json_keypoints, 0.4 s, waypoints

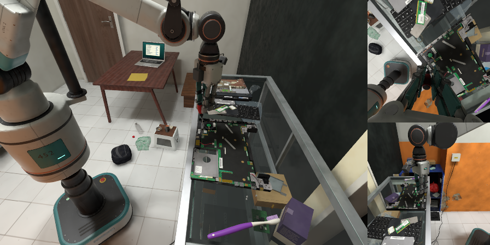R 533 541 1114, 1 0 -100, 99 -10 1, 20. Camera 910 151 1462, -62 48 -63, 61 79 0
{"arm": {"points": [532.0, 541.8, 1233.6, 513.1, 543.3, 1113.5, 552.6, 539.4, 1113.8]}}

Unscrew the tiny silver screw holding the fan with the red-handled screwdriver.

{"arm": {"points": [530.8, 540.6, 1227.5, 521.5, 541.0, 1107.4, 541.6, 539.0, 1107.6]}}
